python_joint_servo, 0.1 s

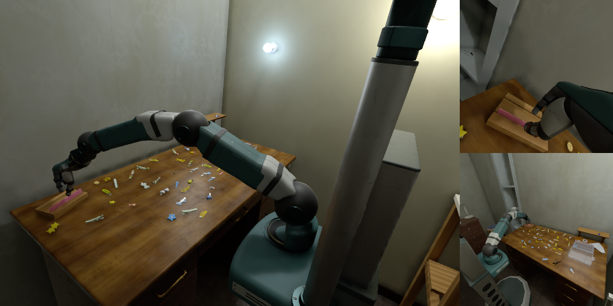R joints -16 57 57 26 10, 794 238 817, 3 12 -99, 99 14 5, 10, tips 15 29 124, 15 65 125, 7 43 74. Torso joints 484. Base. Camera -67 573 1342, 47 -79 -41, -84 -54 8
arm.servo_j([-0.287, 0.987, 0.996, 0.456, 0.183])
arm.gripper.move(0.010)
arm.move_thumb(0.015, 0.029, 0.124)
arm.move_index(0.015, 0.065, 0.125)
arm.move_middle(0.007, 0.043, 0.074)
torso.move(0.484)
base.move(0.000, 0.000, 0.000)

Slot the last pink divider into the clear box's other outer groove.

arm.servo_j([-0.287, 0.997, 1.000, 0.441, 0.184])
arm.gripper.move(0.009)
arm.move_middle(0.007, 0.044, 0.074)
